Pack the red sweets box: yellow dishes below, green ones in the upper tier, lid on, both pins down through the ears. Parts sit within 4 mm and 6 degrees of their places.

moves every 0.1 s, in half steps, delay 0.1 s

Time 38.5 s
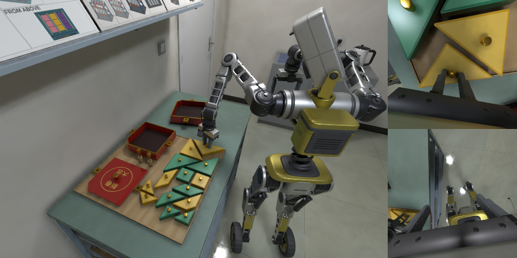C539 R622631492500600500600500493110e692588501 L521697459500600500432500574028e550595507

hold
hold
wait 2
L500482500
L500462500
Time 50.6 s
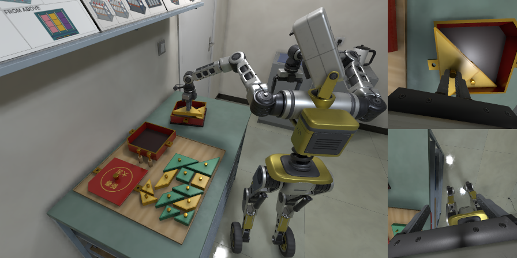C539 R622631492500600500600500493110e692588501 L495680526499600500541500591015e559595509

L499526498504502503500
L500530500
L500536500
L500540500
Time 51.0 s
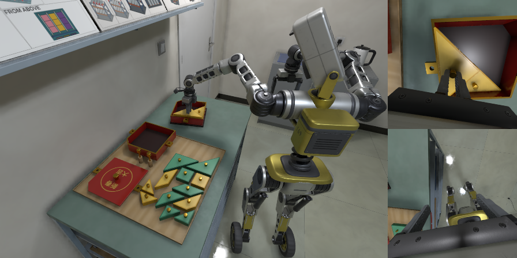C539 R622631492500600500600500493110e692588501 L495687526498600502542499591015e558598510

L501538497
L501530497
L503522496
L503518496
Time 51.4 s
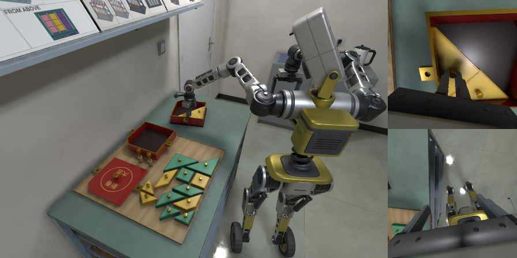C539 R622631492500600500600500493110e692588501 L495694525498600502542499591015e557602510

hold
L501510497
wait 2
L498500501500500500500
hold
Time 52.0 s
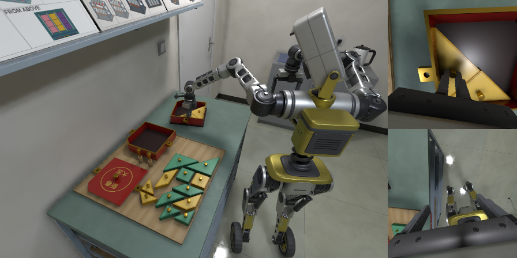C539 R622631492500600500600500493110e692588501 L495694526498600502542499591015e557603510

hold
hold
L500502500500500500510
L500502500500500500506
hold
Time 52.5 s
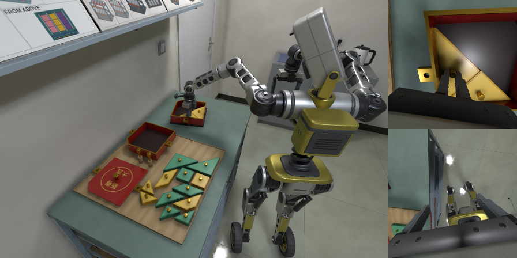C539 R622631492500600500600500493110e692588501 L495694526498600502542499591025e557603510

hold
hold
L501488497
L503474496499500498500
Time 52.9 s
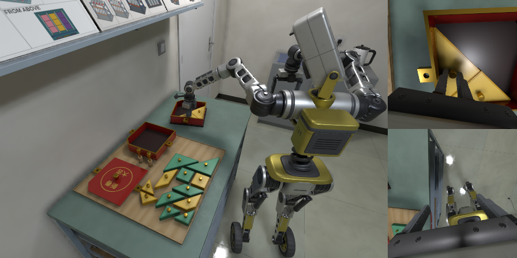C539 R622631492500600500600500493110e692588501 L495693525498600502542499591021e557602510

L504452498
L502436499500498500500
L497446481501490502500
L490470456501480502504
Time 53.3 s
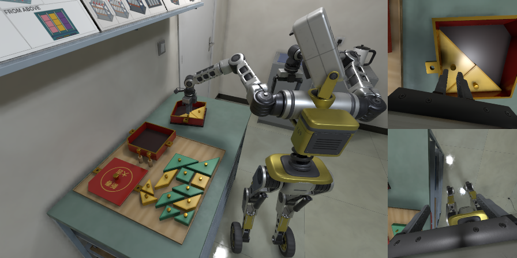C539 R622631492500600500600500493110e692588501 L495682524497600502539499592021e560595510

L484490427501468502500
L480498404500456504503
L483500391500452504500
L483500389500450504500
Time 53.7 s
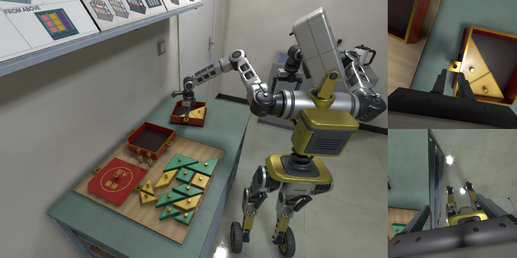C539 R622631492500600500600500493110e692588501 L491681505494600502511499599027e558591508

L484502386498450505500
L484500386498450505500
L487500387498450505500
L491500385498450505500
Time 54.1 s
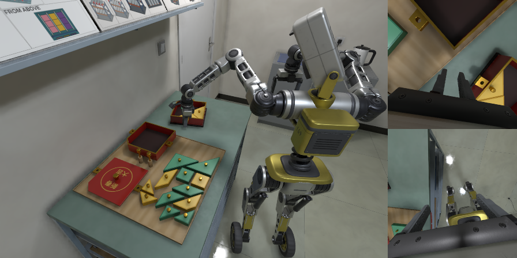C539 R622631492500600500600500493110e692588501 L488681481490600499474499597027e551590505

L492500384496450505500
L494500383496450505500e449502477
L497500384496450505500
L499500385496450505500
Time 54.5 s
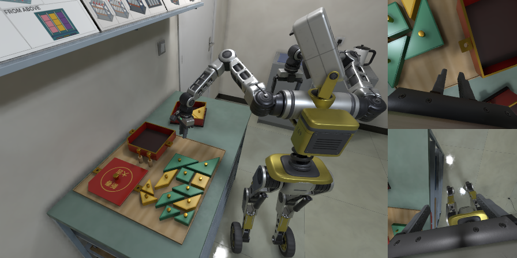C539 R622631492500600500600500493110e692588501 L487681456489599493440499580027e541590501

L499500385496452505500
L501500384495450503500
L504500384495450503500
L507500385495450503500
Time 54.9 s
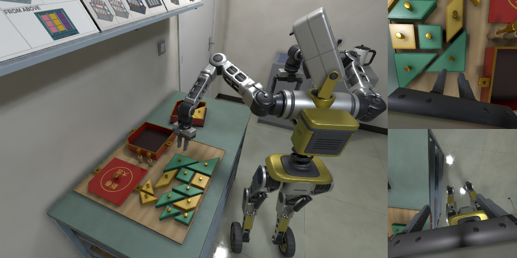C539 R622631492500600500600500493110e692588501 L487681431490598485415499553027e528594493

L509500386495450503500
L511500385494452501500
L512500387494452501500
L515498388494450501500
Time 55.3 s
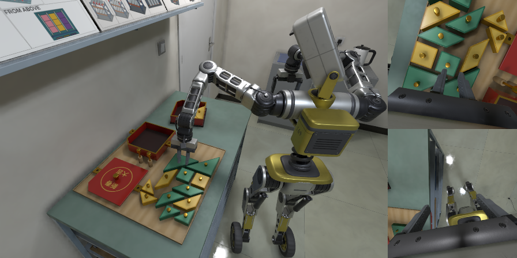C539 R622631492500600500600500493110e692588501 L490681406495598479402500519027e515600481

L518498390494450501500
L519500392495450498500
L518500398495454498500
L517500409495458498500
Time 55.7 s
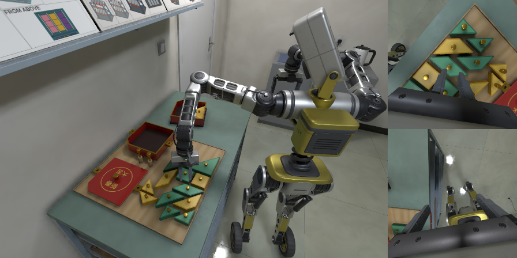C539 R622631492500600500600500493110e692588501 L494681383505597475401500483027e506606465

L514500433496468500500
L509500457497480499500
L505498479498490501500
hold
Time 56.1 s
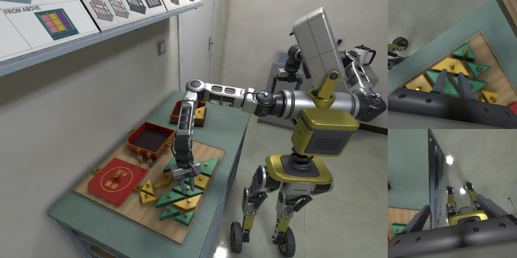C539 R622631492500600500600500493110e692588501 L496681373509596474406500466027e503610456

L500500500
hold
hold
hold
L500512500
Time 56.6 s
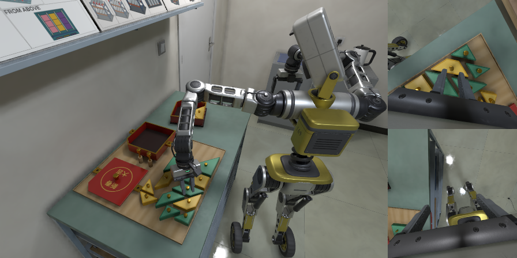C539 R622631492500600500600500493110e692588501 L496680373509596474406500466027e503610456

L499526498
L498544496
L499554498
L500550500
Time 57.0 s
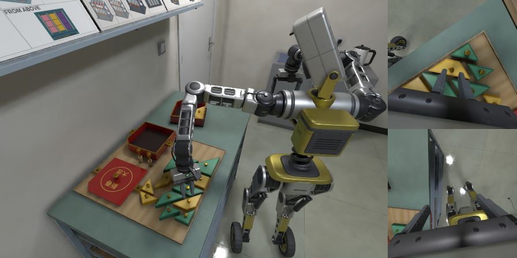C539 R622631492500600500600500493110e692588501 L496689372509596474406500466027e502611453

L500538500
L500526500
L500518500
L500510500
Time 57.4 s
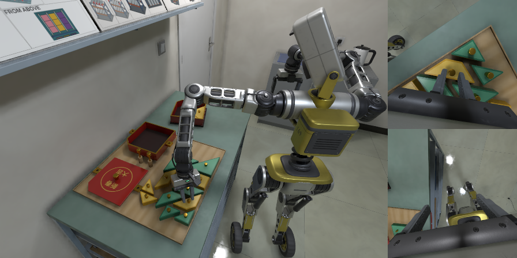C539 R622631492500600500600500493110e692588501 L496695372509596474406500466027e502612451

hold
hold
L500500500500500500473
hold
hold
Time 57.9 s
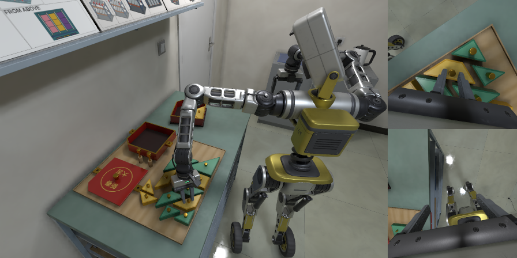C539 R622631492500600500600500493110e692588501 L496696372509596474406500466015e502612451

hold
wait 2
L500482500
L500462500
L500446500
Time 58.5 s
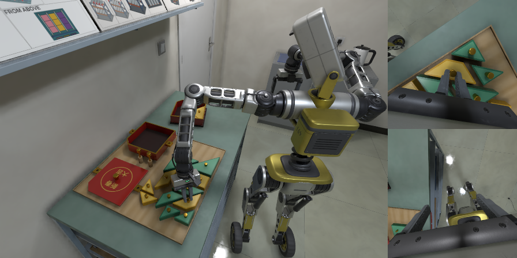C539 R622631492500600500600500493110e692588501 L496692372509596474406500466014e502611452

L500440504500502500500
L497446524500510500500
L496456548499522498500
L494468578499534498500
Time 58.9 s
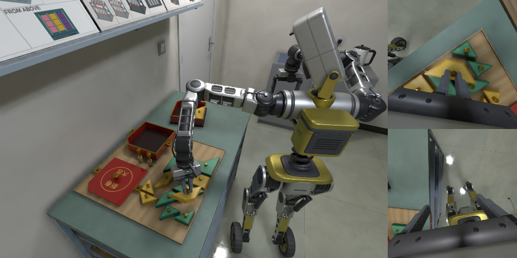C539 R622631492500600500600500493110e692588501 L495681378507596473404500474014e504608461

L492478600500544500500
L491490609500548500500
L490496612502550499500
L490500612502550499500
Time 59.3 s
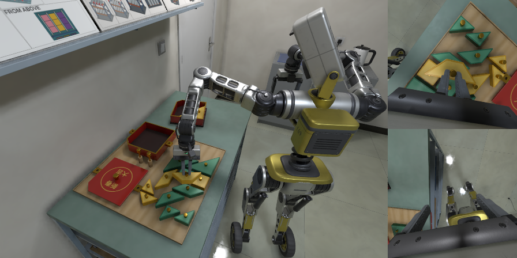C539 R622631492500600500600500493110e692588501 L493678400498596472400500508014e514600480

L491500614500550500500e570474576
L491500614500550500500e574478571
L491500611500550500500
L490500612500548500500
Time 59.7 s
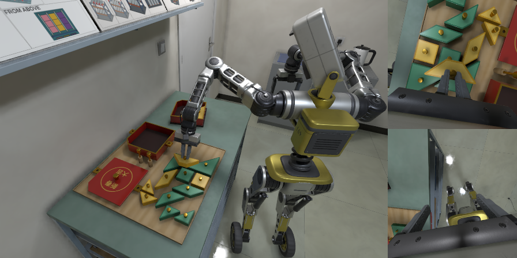C539 R622631492500600500600500493110e692588500 L491678424488596475410500544014e530595495

L491500614502548499500
L491500614502550499500
L491500614500550500500
L492500616500550500500
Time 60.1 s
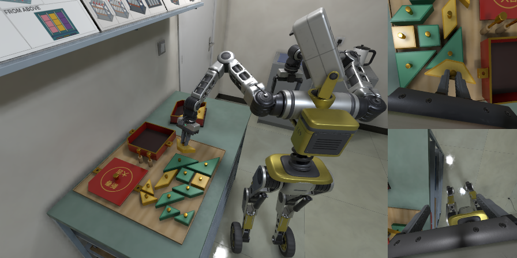C539 R622631492500600500600500493110e692588500 L489678448480596481432500573014e546592504

L492500616500550500500
L492498613500550500500
L492498613502550499500
L492500616502550499500
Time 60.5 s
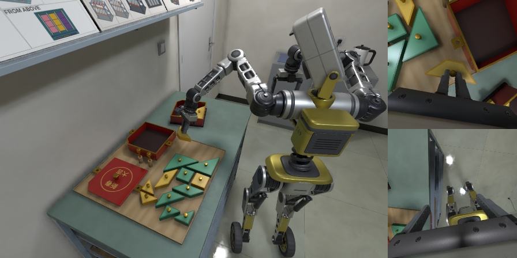C539 R622631492500600500600500493110e692588500 L487678473474596489463500593014e558591508

L492500616500550500500
L494500616500550500500e525498505
L494500616503550501500
L493498615503550501500
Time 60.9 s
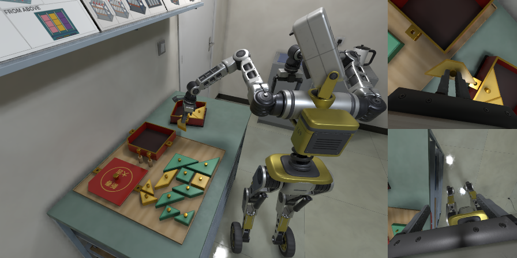C539 R622631492500600500600500493110e692588501 L486678498473596500500500600014e564591509

L493498615500550500500
L496500616500548500500
L495500614500548500500
L495500614502550499500
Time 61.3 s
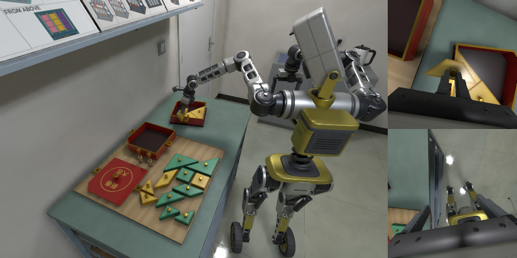C539 R622631492500600500600500493110e692588501 L485678522474596509536501593014e564595510

L495500614502550499500
L495500614503550501500
L494498612501550502500
L495498605501544502500
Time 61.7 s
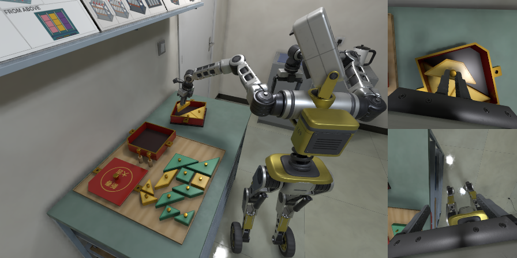C539 R622631492500600500600500493110e692588501 L484678547480596518567501574014e558601510

L496500590502538499500
L497500563502528499500
L499500537502518499500
L500498516
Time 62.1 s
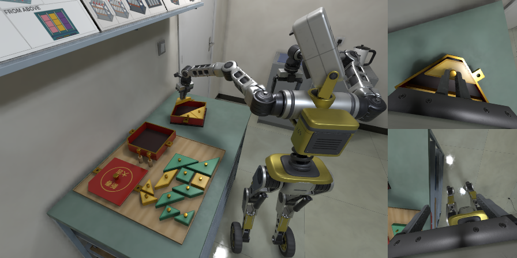C539 R621631492500600500600500493110e692588501 L483678561484596522582500557014e549607509

hold
hold
hold
L496500484
L493498465
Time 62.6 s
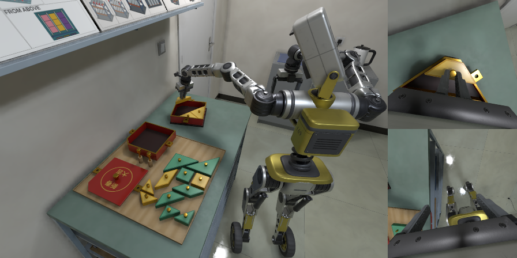C539 R622631492500600500600500493110e692588501 L483678561485596523582500557014e549607509

L491498448499498498500
L489498442498498496500
L491500450
L493500465498500496500
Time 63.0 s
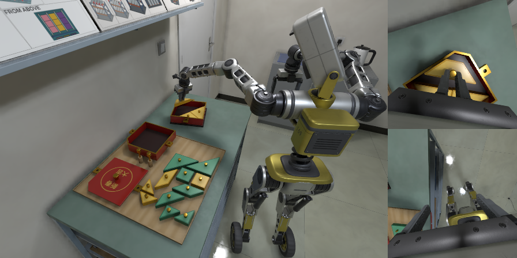C539 R622631492500600500600500493110e692588501 L481678551486596522582499558014e551602508

L498500483
hold
hold
hold
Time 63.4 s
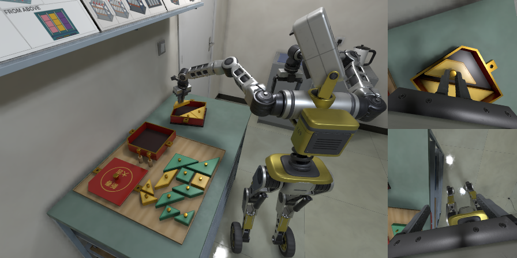C539 R622631492500600500600500493110e692588501 L481678548487597521582498558014e550601508

L501500515
L505500531
L508500548
L510500556
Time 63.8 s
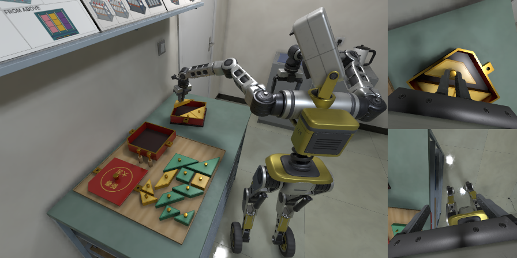C539 R622631492500600500600500493110e692588501 L482678554487597521582498558014e549604508

L508500545503500501500
L506500528
L503498514
hold
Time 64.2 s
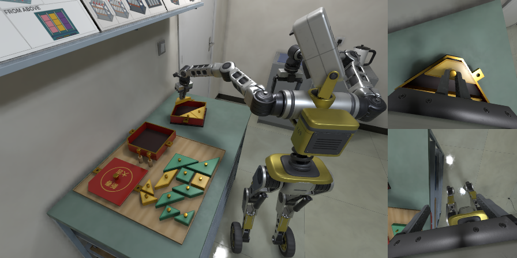C539 R622631492500600500600500493110e692588501 L483678561487597522582498558014e548608508

L500500500
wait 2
L500508496500498500500
L501516493
L500520496500498500500
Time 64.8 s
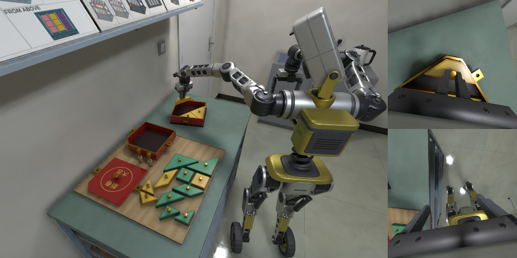C539 R622631492500600500600500493110e692588501 L483679560487597522581498558014e548608508

L499522498
L499534498
L500544500
L499540503
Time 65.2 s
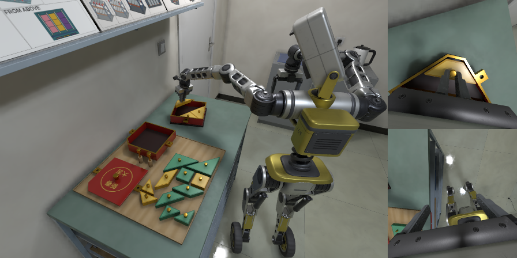C539 R622631492500600500600500493110e692588501 L483685559486597522581498559014e547613508

L497532504
L497524504
L497520504
L498512501
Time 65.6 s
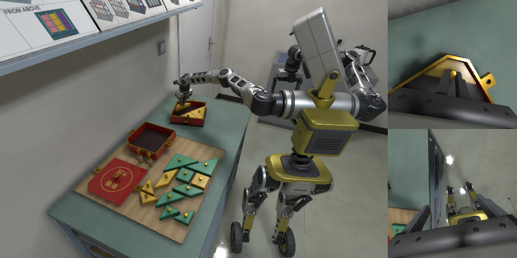C539 R622631492500600500600500493110e692588501 L482692560486597522581498559014e545617507

hold
hold
L501500502
L503498505
hold
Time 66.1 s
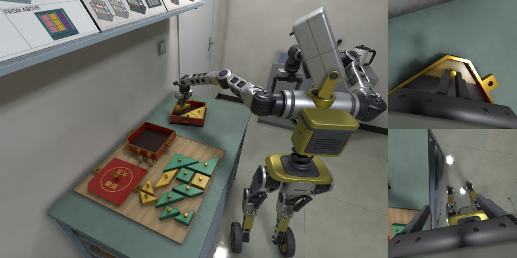C539 R622631492500600500600500493110e692588501 L483693561486597522581498559015e545618507

L501500502
hold
hold
hold
L500502500500500500510
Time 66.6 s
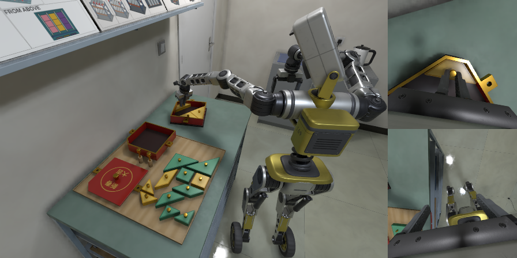C539 R622631492500600500600500493110e692588501 L483693561486597522581498559015e545618507

L500502500500500500506
hold
hold
L500490500
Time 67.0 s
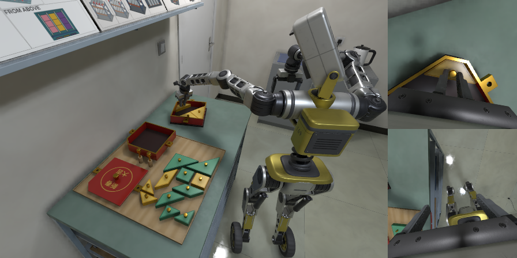C539 R622631492500600500600500493110e692588501 L483693561486597522581498559021e545618507

L500470500
L500452500
L500442496
L498452479500500500504
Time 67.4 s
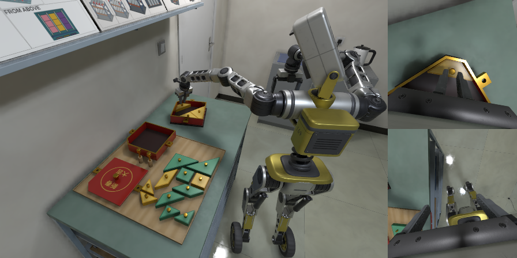C539 R622631492500600500600500493110e692588501 L483684561486597522581498559021e547612508

L495472448499500498500
L491490419e516446500
L492498400497500499500e512442496
L491502389497502499503
